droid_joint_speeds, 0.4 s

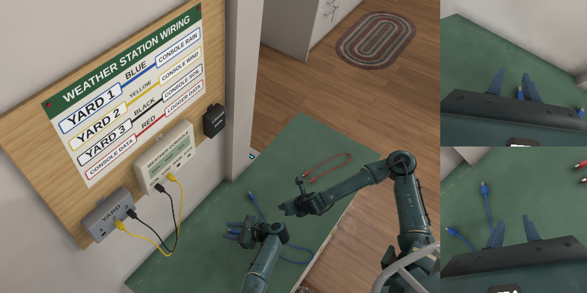R joints 113 55 -124 120 -120 68 98, 495 -271 69, 51 -16 -85, -41 -91 -7, 38. L joints 87 -6 -105 72 -147 89 108, 603 -44 73, 81 28 -51, 34 -94 2, 38. Torso joints 262. Base. Camera 257 415 1304, 39 -48 -79, -78 -63 -1

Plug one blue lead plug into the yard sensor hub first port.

[-0.27, 0.06, 0.09, -0.52, -0.64, -0.52, -0.42, 0.65, -0.09, -0.38, 0.08, -0.53, 0.14, 0.10, -0.07, 0.66, 0.000, 0.000, 0.000, 0.000]
